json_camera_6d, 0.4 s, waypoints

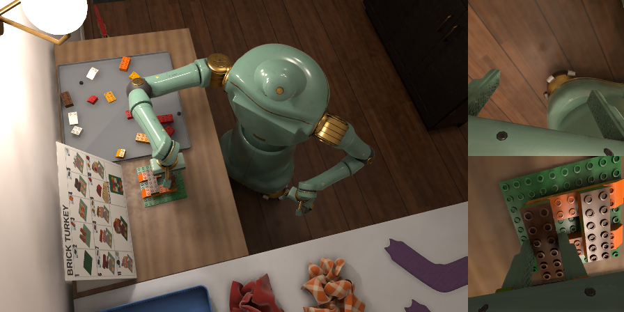R -234 68 1333, -10 41 90, -95 22 -21, 30. L 288 229 1731, -11 42 90, -86 -49 13, 110. Base. Camera 2122, 11 -42 -90
{"right": {"position": [-0.234, 0.068, 1.333], "rotation": [0.283, 0.884, -0.372, -0.953, 0.217, -0.210], "gripper": 0.030}, "left": {"position": [0.288, 0.229, 1.731], "rotation": [-0.492, 0.764, -0.417, -0.864, -0.487, 0.126], "gripper": 0.110}, "base": [0.000, 0.000, 0.000]}

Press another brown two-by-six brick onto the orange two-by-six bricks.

{"right": {"position": [-0.235, 0.068, 1.336], "rotation": [0.283, 0.883, -0.374, -0.953, 0.216, -0.210], "gripper": 0.000}, "left": {"position": [0.288, 0.228, 1.730], "rotation": [-0.484, 0.772, -0.412, -0.869, -0.480, 0.120], "gripper": 0.110}, "base": [0.000, 0.000, 0.000]}
